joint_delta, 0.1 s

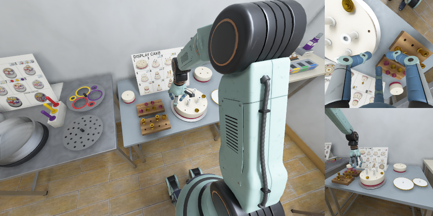R joints 2 25 104 0 43 -94, 466 -16 159, -1 0 -100, -3 100 0, 40, tips 0 -28 147, 24 14 146, -24 14 146. Torso joints 249. Base. Camera 43 191 746, 55 -15 -82, -27 -96 0

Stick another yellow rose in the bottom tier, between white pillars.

R449544455495500464501t500499499i500500500m500500500
